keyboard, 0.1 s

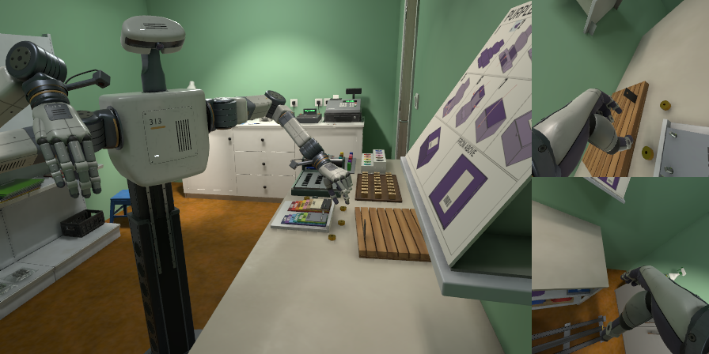R -330 176 596, 0 100 0, 64 0 -77, 96, tips 15 -12 123, 21 106 124, 4 106 125, -13 107 122, -28 104 102. L 241 452 1151, 29 93 -22, -39 32 86, 31, tips 15 -15 124, 15 -78 125, 6 -43 74, -10 -40 66, -22 -39 60. Base. Camera 559, -1 29 96, 100 5 0

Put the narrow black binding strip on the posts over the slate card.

L> d2 f1 s18 i3 e4 l5
